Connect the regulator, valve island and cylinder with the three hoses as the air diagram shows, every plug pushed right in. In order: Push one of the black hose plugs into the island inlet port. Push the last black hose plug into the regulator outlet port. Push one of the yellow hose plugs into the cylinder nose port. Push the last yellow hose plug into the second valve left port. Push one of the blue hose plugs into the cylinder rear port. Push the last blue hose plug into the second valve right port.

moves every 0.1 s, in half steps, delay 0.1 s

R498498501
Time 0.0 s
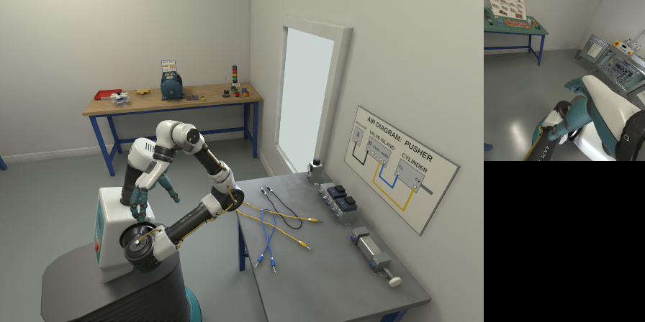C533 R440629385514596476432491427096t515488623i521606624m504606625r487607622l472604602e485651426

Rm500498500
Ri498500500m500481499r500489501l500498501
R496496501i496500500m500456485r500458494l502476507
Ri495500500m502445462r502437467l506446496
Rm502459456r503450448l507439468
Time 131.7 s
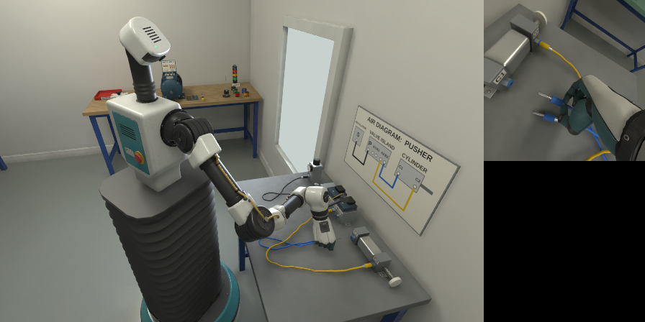C533 R585714422512596527515525404000t517536606i519554608m507545563r490543556l478542551e508648389

R541508515
R522500507
R508496501
hold
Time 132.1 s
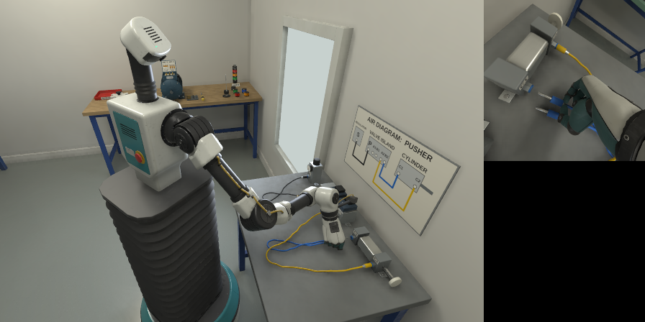C533 R594717424511595528516526405000t517536606i519554608m507545563r490543556l478542551e512651400

hold
hold
hold
R504498502500500502500
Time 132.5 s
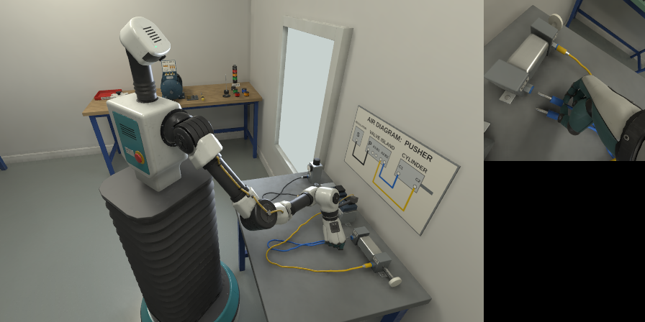C533 R595716424511595528516526405000t517536606i519554608m507545563r490543556l478542551e512651401

R510498503500502504500
R512496505
R510496505
R508496503498500500500
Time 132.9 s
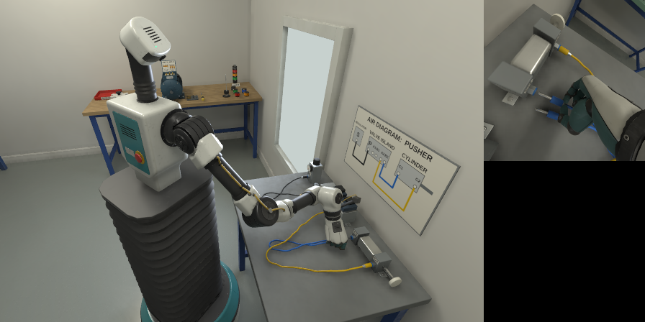C533 R597717425510596528515526405000t517536606i519554608m507545563r490543556l478542551e513651404

R508496503
R508496503
R508496503
hold
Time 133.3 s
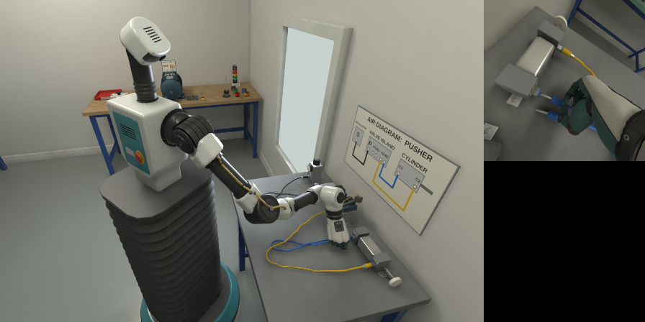C533 R599717425509596527515526404000t517536606i519554608m507545563r490543556l478542551e514651407

hold
hold
hold
hold
hold
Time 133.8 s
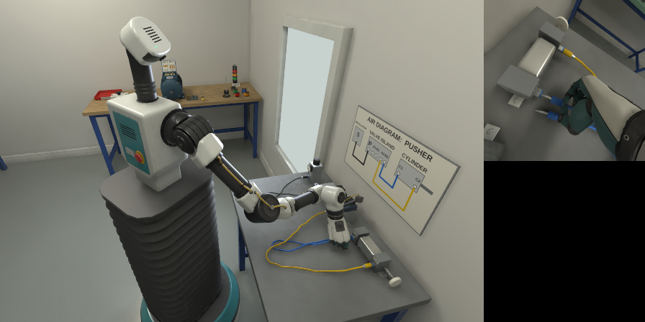C533 R599717425510596527515526404000t517536606i519554608m507545563r490543556l478542551e515651408

R496496498
hold
R498494498
hold
hold
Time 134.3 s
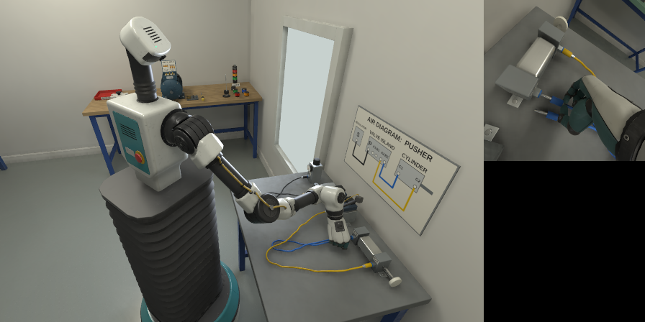C533 R599717425510596527515526404000t517536606i519554608m507545563r490543556l478542551e515651407

hold
R502496502t503516491i504485490
R508494501t503519489i504483488
R510494503t503520488i504482487
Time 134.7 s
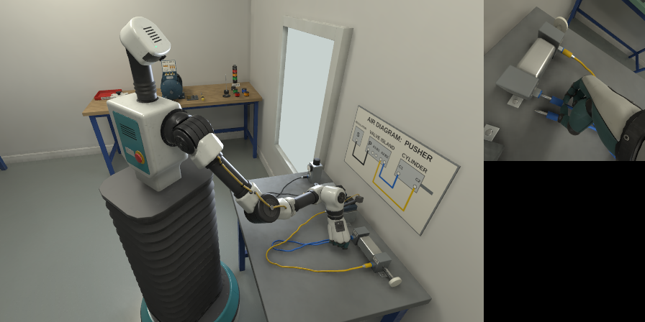C533 R599717425510596527515526404000t517536606i519554608m507545563r490543556l478542551e515651408

R512494505
R514494507
R516492507
R516492507
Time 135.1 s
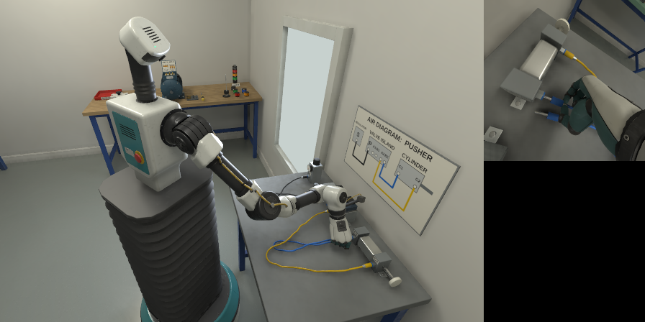C533 R601716425509596527514525404000t516537606i519554608m507545563r490543556l478542551e516651411

R516490507
R521488509
R525484510
R529484512
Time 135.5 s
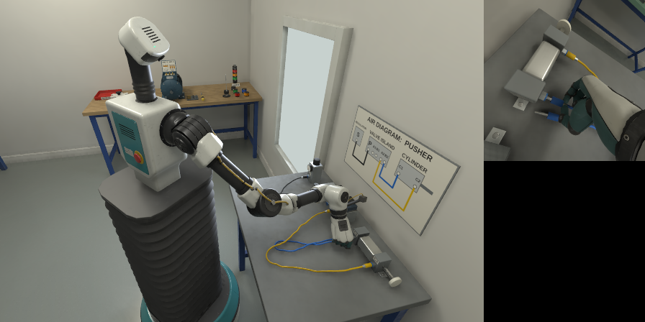C533 R602716426509596527514525404000t516537606i519554608m507545563r490543556l478542551e518650414

R533484512
R529484510
hold
R516484507
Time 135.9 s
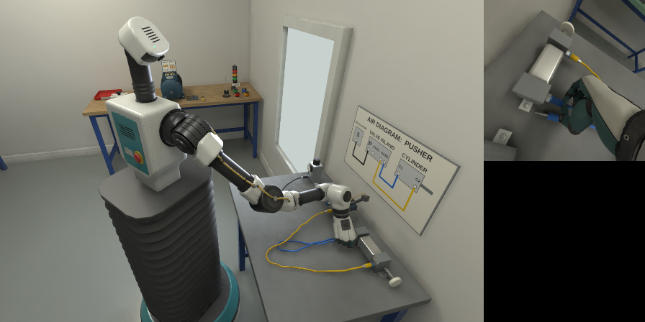C533 R605716426508596527514525404000t516537606i519554608m507545563r490543556l478542551e520649418

R518484507
R521484509
hold
R523488509
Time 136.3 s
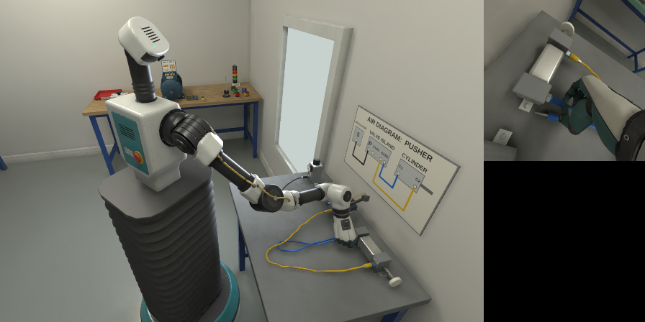C533 R605716426508596527514525404000t516537606i519554608m507545563r490543556l478542551e520649418

R525490508
R525492508
hold
R525492508
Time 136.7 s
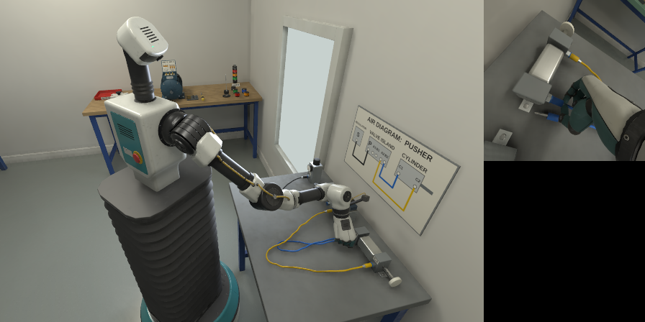C533 R605716426508596526514525404000t515537606i519554608m507545563r490543556l478542551e520648420

hold
hold
R516492505
R508494503i504481487
R502496500t504514491i503487491m500500503r500499502l500499501
